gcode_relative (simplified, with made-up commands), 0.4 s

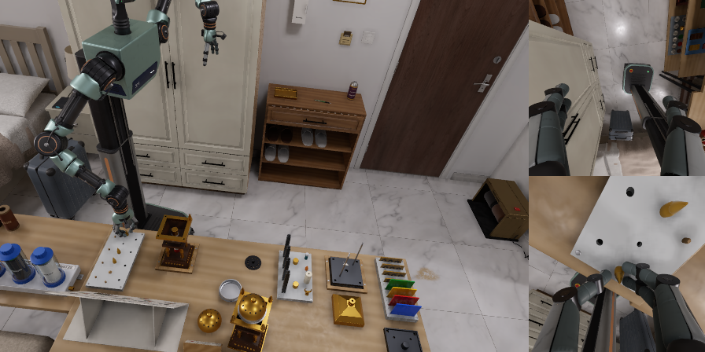R 195 -456 42, 0 0 -100, -67 -74 0, 14, tips 0 -16 146, 12 15 147, -12 15 146. L 314 326 581, 0 0 -100, 0 -100 0, 126, tips 0 75 145, 12 -74 147, -12 -74 147. Base. Camera 938 -1327 1377, -12 73 -67, 97 24 9

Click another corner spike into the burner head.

T1 G91 G1 X-0.2 Y0.2 Z-1.7 A0.0 B0.0 C0.0 S5.9
T1 M100 (thumb) 0.0 4.3 0.6
T1 M100 (index) 0.0 -5.3 -0.1
T1 M100 (middle) 0.0 -3.1 0.9
